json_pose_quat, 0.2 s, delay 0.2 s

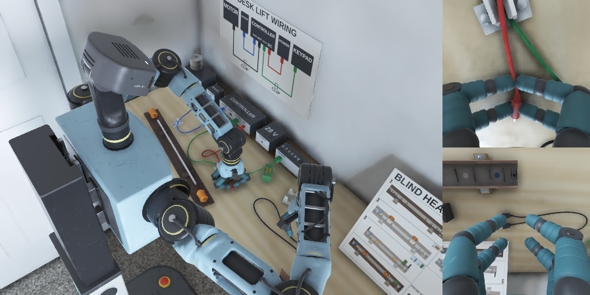R 356 -319 193, 0 0 -100, 0 100 0, 23, tips 19 -20 131, 19 20 131, -19 20 131, -19 -20 131. L 412 45 -10, 2 3 -100, 94 -34 0, 0, tips 19 6 107, 19 -8 107, -19 -10 105, -19 10 106. Base. Camera -169 -679 1142, 42 55 -72, 80 -60 0
{"right": {"position": [0.356, -0.319, 0.193], "rotation": [0.000, 0.001, -1.000, -0.002], "gripper": 0.023, "thumb": [0.019, -0.020, 0.131], "index": [0.019, 0.020, 0.131], "middle": [-0.019, 0.020, 0.131], "ring": [-0.019, -0.020, 0.131]}, "left": {"position": [0.412, 0.045, -0.010], "rotation": [0.007, -0.818, -0.575, -0.014], "gripper": 0.000, "thumb": [0.019, 0.006, 0.107], "index": [0.019, -0.008, 0.107], "middle": [-0.019, -0.010, 0.105], "ring": [-0.019, 0.010, 0.106]}, "base": [0.000, 0.000, 0.000]}

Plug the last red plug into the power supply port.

{"right": {"thumb": [0.019, -0.019, 0.131], "index": [0.019, 0.020, 0.132], "ring": [-0.019, -0.021, 0.131]}, "left": {"position": [0.411, 0.046, -0.005], "rotation": [0.009, -0.818, -0.575, -0.015], "thumb": [0.019, -0.003, 0.099], "index": [0.019, 0.007, 0.095], "middle": [-0.019, 0.003, 0.096], "ring": [-0.019, -0.003, 0.096]}}
